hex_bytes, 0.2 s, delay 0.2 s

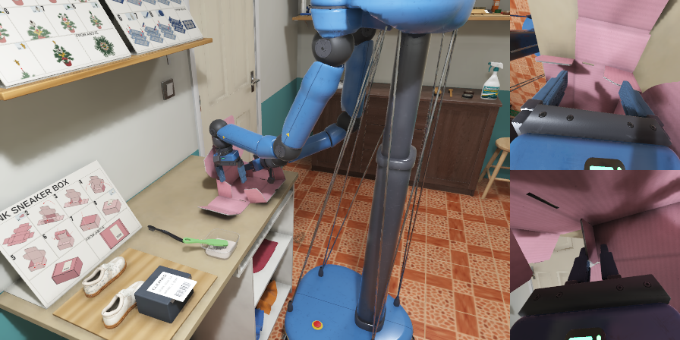R -54 740 1482, -63 47 62, -70 1 -72, 22. L -115 704 1295, 19 98 -3, -88 18 45, 94. Base. Camera 807, -1 46 89, 100 3 0

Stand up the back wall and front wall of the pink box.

7E57F0732800800800A2D80C7F0806800800800000800800800
